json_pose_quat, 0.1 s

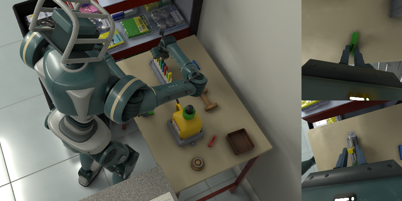R 525 -49 124, 19 36 -91, 86 -50 -2, 25. L 252 -151 14, 14 -15 -98, -72 -69 0, 15. Base. Camera -467 -661 1596, 43 29 -86, 57 -82 1
{"right": {"position": [0.525, -0.049, 0.124], "rotation": [0.112, -0.850, -0.485, -0.174], "gripper": 0.025}, "left": {"position": [0.252, -0.151, 0.014], "rotation": [0.043, 0.915, -0.390, 0.097], "gripper": 0.015}, "base": [0.000, 0.000, 0.000]}

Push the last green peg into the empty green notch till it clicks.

{"right": {"position": [0.526, -0.050, 0.128], "gripper": 0.036}, "left": {"position": [0.253, -0.151, 0.016], "rotation": [0.042, 0.915, -0.389, 0.097], "gripper": 0.000}}
